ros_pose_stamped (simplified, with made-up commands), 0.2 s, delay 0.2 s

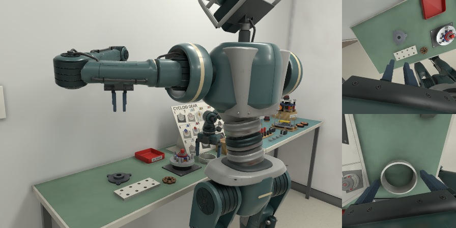R 378 -155 31, -1 0 -100, -89 -46 1, 110. L 341 331 324, 0 0 -100, -33 -94 0, 25. Base. Camera -599 629 503, 85 -48 -20, -49 -87 2
right_pose: {position: {x: 0.3783, y: -0.1546, z: 0.0310}, orientation: {x: 0.854, y: -0.520, z: -0.004, w: 0.001}}
right_gripper: {position: 0.1100}
left_pose: {position: {x: 0.3411, y: 0.3308, z: 0.3242}, orientation: {x: 0.986, y: -0.169, z: -0.001, w: 0.002}}
left_gripper: {position: 0.0254}
base: {forward: 0.0000, left: 0.0000, turn_left: 0.000}

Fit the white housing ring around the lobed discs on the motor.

right_pose: {position: {x: 0.3784, y: -0.1549, z: 0.0243}, orientation: {x: 0.854, y: -0.520, z: -0.003, w: 0.000}}
left_pose: {position: {x: 0.3411, y: 0.3307, z: 0.3241}, orientation: {x: 0.986, y: -0.169, z: -0.001, w: 0.002}}
